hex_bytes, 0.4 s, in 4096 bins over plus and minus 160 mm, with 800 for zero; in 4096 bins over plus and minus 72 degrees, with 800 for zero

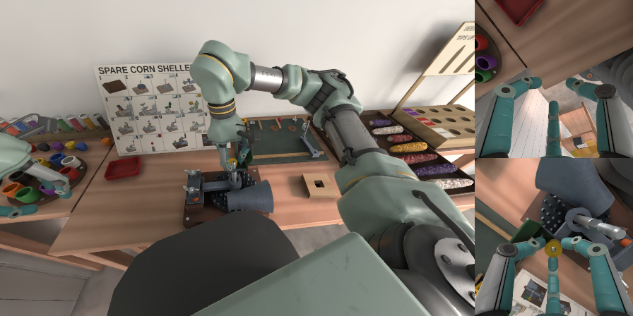R -15 343 306, 11 99 -9, -96 8 -28, 30, tips 0 -24 147, 19 11 146, -21 10 146. L -385 288 164, -1 100 1, 99 1 11, 45, tips 0 30 146, 27 -15 147, -26 -16 146. Base. Head -22 47. Camera 436, 0 73 68, 100 0 0

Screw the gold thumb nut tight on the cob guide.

7FC7FA7EE80B7FF2A5C7980080080080E80F80E7F880F80F800800800800800800AEE800800800800800800800800800800800800800800
